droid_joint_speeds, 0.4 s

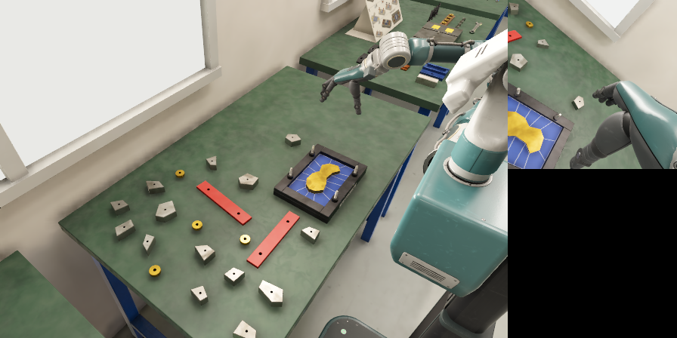R joints 27 106 -14 131 87 -62 41, 416 -315 1097, 0 1 -100, 100 0 0, 96, tips 15 -12 123, 21 106 124, 4 106 125, -13 107 122, -28 104 102. Torso joints 692. Base. Camera 103 593 1696, 41 -60 -69, -81 -58 2

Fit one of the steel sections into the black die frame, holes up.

[-0.02, -0.01, 0.02, 0.00, -0.01, -0.01, 0.01, 0.00, 0.000, 0.000, 0.000, 0.000, 0.000, 0.000, 0.000, 0.000, 0.000, 0.000, 0.000, 0.000, 0.000, 0.000, 0.000, 0.000, -0.082, 0.165, -0.192]
